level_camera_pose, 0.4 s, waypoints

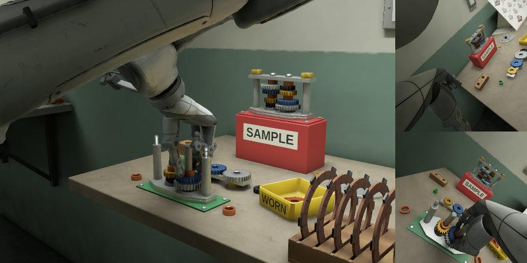R -20 244 767, 0 100 0, 70 0 72, 27, tips 15 29 134, 26 72 135, 6 72 135, -11 45 63. L -166 114 1059, 0 100 0, -92 0 -39, 104, tips 9 10 133, 25 -112 135, 6 -113 135, -11 -113 131. Camera 303, 0 23 97, 100 1 0
R495561442500600500570500572027t500500500i500500500m500500500r500500500 L459528515500600500408500461104t500500500i500500500m500500500r500500500

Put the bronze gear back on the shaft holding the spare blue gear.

R495556442500600500570500572029t500499500i500501500m500501500r500499507
